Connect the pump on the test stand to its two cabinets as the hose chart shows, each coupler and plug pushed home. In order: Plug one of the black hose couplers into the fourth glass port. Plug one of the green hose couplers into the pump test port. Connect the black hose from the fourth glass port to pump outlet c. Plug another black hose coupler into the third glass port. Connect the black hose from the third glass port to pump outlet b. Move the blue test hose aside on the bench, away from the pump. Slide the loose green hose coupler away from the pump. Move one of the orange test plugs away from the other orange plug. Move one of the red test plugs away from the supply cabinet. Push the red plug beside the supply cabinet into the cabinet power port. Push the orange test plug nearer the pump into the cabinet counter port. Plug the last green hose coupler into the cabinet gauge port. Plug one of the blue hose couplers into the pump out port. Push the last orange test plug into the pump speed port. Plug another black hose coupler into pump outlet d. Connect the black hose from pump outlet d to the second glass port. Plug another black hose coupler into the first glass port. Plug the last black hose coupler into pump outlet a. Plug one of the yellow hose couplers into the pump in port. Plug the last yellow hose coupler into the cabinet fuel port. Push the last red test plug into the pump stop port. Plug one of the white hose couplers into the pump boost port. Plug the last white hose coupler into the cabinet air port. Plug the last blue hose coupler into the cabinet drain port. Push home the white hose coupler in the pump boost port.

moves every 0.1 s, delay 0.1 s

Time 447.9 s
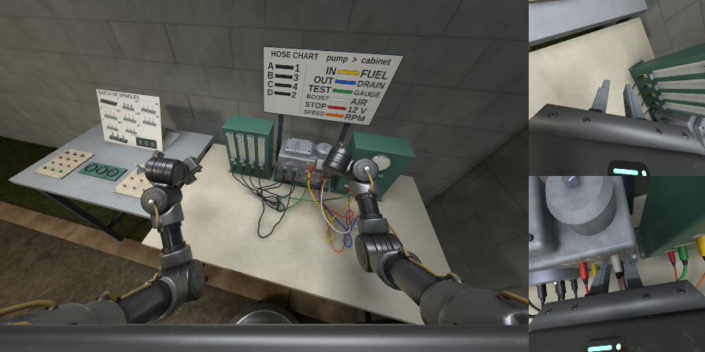C548 R569644385515582556597500474025e580628293 L434629373500574567580459545025e445638278 E500548

R496485490e468504500
R494474483e447505498
R493468477e438503497
R494471477e447500496
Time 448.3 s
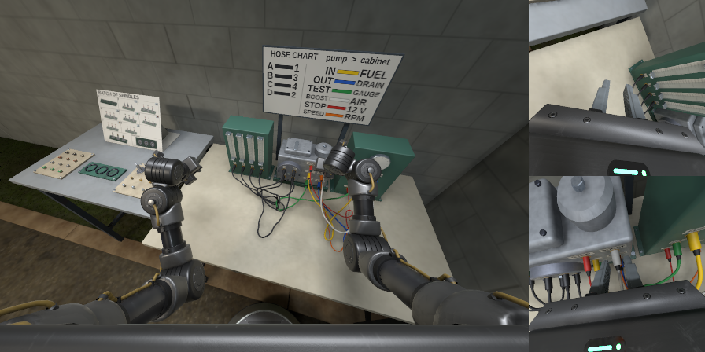C548 R568638382514582556597500474025e569629292 L433629373500574567580460545025e445638278 E500548

R496477482e467499497
R499488490e485499498
R501496497e496500499
Re500500501
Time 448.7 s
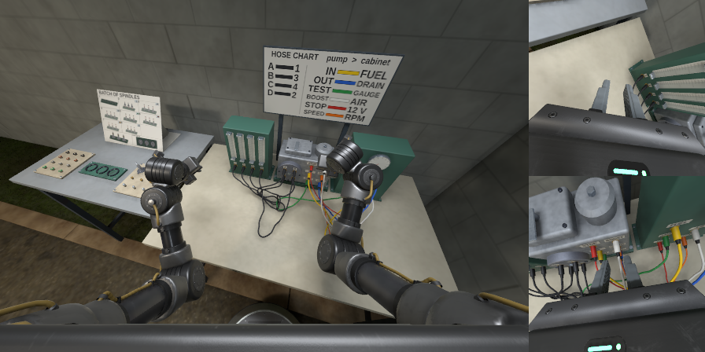C548 R566629375515582556597500474025e554629291 L434629373500574567580459545025e445638278 E500548

hold
hold
Re506502498
Re517506494
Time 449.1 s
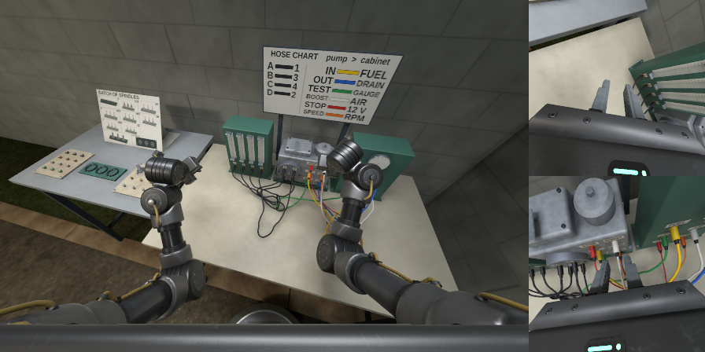C548 R566629375515582556597500474025e553629291 L434629373500574567580459545025e445638278 E500548

Re525508492
Re527508492
Re527506493
Re527504494
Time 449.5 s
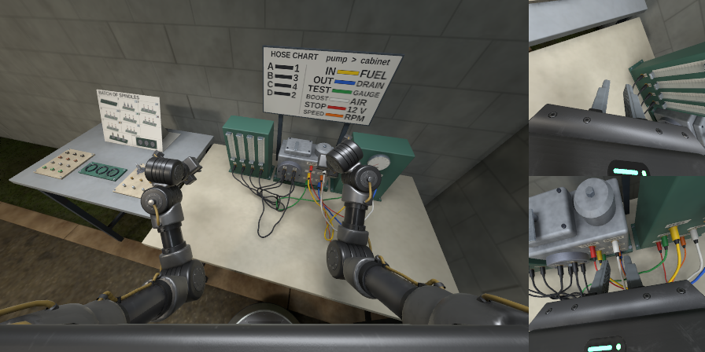C548 R566629375515582556597500474025e561632289 L434629373500574567580459545025e445638278 E500548

R499500500500500500500e527502496
Re526501498
Re526499499
Re525497500
